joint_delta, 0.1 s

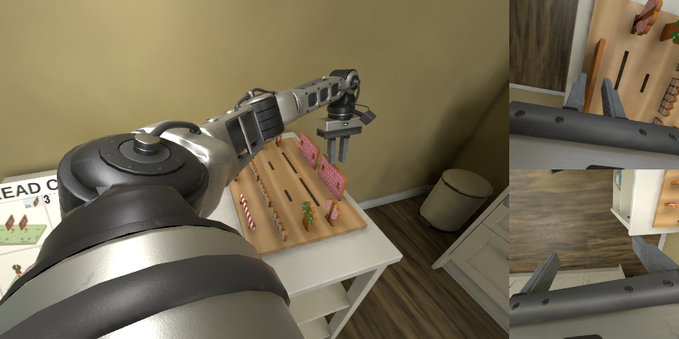R joints 115 5 -89 81 114 -97 77, 401 46 347, 0 0 -100, 0 100 0, 110. L joints 69 47 -52 40 -102 98 -110, 525 453 129, -4 -25 -97, -99 16 0, 24. Torso joints 405. Base. Head 64 39. Camera 77 77 520, 34 70 -63, 90 -44 0

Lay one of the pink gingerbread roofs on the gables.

R500500500499500500500500 L493494497485499488484500 B500500500
